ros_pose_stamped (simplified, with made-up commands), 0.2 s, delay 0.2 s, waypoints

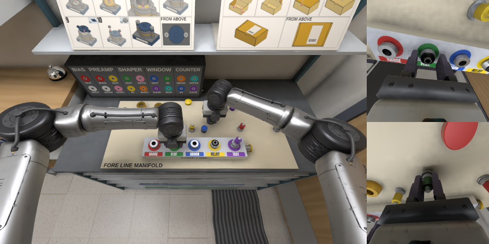R 588 -129 42, 0 0 -100, 0 -100 0, 21. L 455 37 77, 0 0 -100, 0 -100 0, 43. Base. Head 0 59. Camera 228 0 604, 52 0 -85, 0 -100 0
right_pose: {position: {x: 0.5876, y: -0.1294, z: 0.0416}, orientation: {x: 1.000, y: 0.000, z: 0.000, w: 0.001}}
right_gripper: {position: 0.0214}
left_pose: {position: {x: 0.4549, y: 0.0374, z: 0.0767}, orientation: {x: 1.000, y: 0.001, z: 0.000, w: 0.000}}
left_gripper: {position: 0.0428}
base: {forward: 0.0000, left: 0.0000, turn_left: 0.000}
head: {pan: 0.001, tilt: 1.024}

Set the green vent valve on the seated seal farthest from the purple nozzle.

right_pose: {position: {x: 0.5694, y: -0.1053, z: 0.0839}, orientation: {x: 1.000, y: 0.000, z: 0.002, w: -0.001}}
right_gripper: {position: 0.0003}
left_pose: {position: {x: 0.4603, y: 0.0478, z: 0.0959}, orientation: {x: 1.000, y: -0.004, z: 0.001, w: 0.002}}
base: {forward: 0.0000, left: 0.0005, turn_left: 0.000}
head: {pan: 0.000, tilt: 1.024}
